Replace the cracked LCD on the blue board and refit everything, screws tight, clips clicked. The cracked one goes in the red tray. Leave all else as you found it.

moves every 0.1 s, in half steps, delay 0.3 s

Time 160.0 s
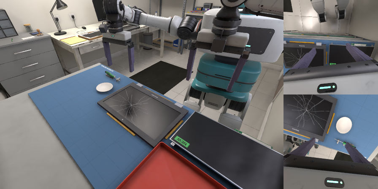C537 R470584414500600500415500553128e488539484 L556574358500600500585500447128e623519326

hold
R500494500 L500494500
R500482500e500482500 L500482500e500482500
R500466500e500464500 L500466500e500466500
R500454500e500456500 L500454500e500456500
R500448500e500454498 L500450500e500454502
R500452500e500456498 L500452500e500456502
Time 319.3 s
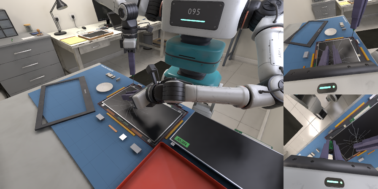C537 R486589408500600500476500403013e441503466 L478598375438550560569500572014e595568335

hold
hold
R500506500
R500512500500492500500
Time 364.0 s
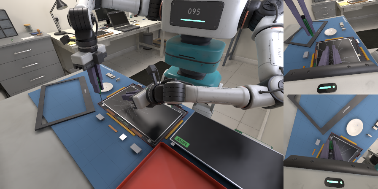C537 R452589373500600500559500581013e442510446 L478599375437550560569500572014e595568335

R500500500498612500500
R500500500500612500500
R500500500500610500500
R500500500500610500500e506484497
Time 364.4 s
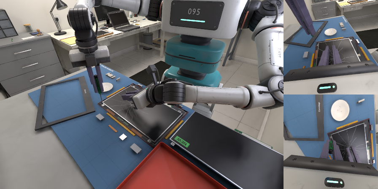C537 R452589373500600500599500511013e443508446 L478598375437550560570500572014e595568335

R500500500500612500500
R500498500500612500500
R500500500500610500500
R500500500500610500500e507484495
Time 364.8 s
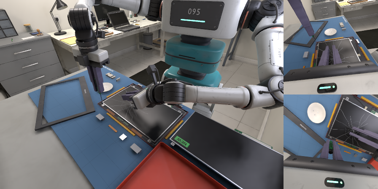C537 R452589373500600500574500433013e444505446 L478598375437550560570500572014e595568335

R500500500500610500500
R500498500500612500500
R500500500500612500500
R500500500500610500500e500502498
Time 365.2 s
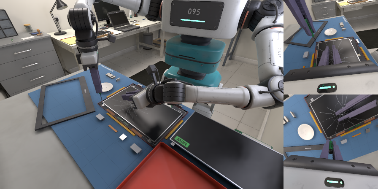C537 R452589373500600500500500400013e445502445 L478599375437550560569500572014e595568335

R500500500500610500500
R500500500500604500500
R500500500500564500500
R500500500500522500500
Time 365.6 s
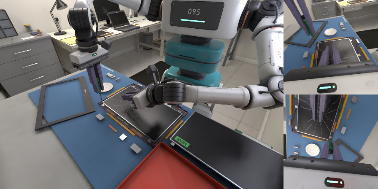C537 R452589373500600500426500433013e446501445 L478598375437550560570500572014e595568335

R500500500500504500500
hold
hold
R500508500
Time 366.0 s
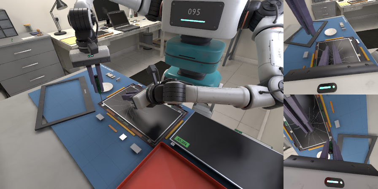C537 R452589373500600500406500466013e446500445 L478598375437550560569500572014e595568335

R500514500500492500500
R500510500500454500500
R500506500500412500500
R500506500500392498500
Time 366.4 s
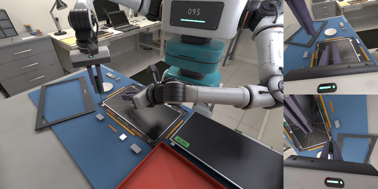C537 R452590373499600500407499464013e446501444 L478598375437550560569500572014e595568335

R500506500500388498500
R500506500500388500500e496510501
R500506500500388500500
R500506500500388500500
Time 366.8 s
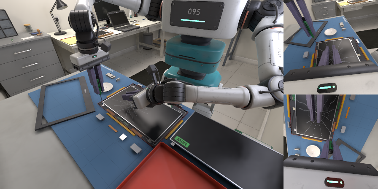C537 R452590373500600500454500411013e444504445 L478598375437550560569500572014e595568335

R500506500500388498500
R500506500500386498500
R500506500500386500500
R500506500500388500500e497508505
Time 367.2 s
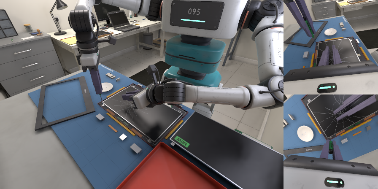C537 R452590373500600500535500406013e444507445 L478598375437550560569500572014e595568335

R500506500500388500500
R500506500500388500500
R500506500500388500500
R498506500500388498500e496512503
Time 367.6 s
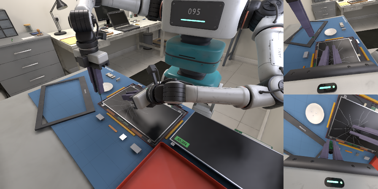C537 R452590372499600500593501463013e443509446 L478598375437550560569501572014e595568335

R498506500500388498500
R500506500500388500500
R500506500500386500500e498506502
R500506500500386500500
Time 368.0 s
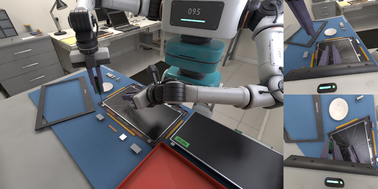C537 R452590373500600500590500544013e442511446 L478598375437550560569500572014e595568335

R500506500500388500500
R500506500500388500500
R500506500500388500500
R500506500500388500500e498506502
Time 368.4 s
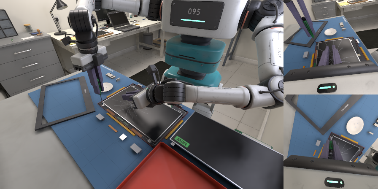C537 R452590373500600500527500596013e442513446 L478598375437550560570500572014e595568335

R500506500500386500500
R498506500500386500500
R498506500500388500500
R498506500500388500500e498506502
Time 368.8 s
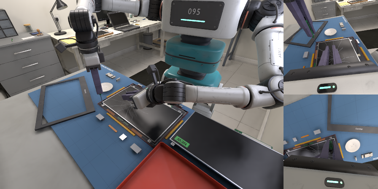C537 R452590373500600500446500584013e441514446 L478598375437550560570501572014e595568335

R500504500500396500500
R500498500500434500500
R500492500500482500500
R500492500500542500500
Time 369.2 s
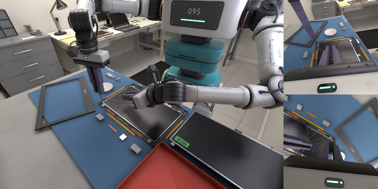C537 R452590373500600500402500519013e441516447 L478598375437550560569500572014e595568335

R500496500500588500500e502490500
R500500500500606500500
R500500500500610500500
R500500500500610500500
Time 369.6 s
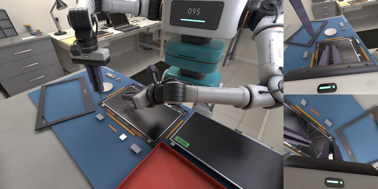C537 R452589373500600500409500541013e441515447 L478598375437550560569500572014e595568335

R500498500500610500500e502488500
R500498500500612500500
R500500500500612500500
R500502500498610500500
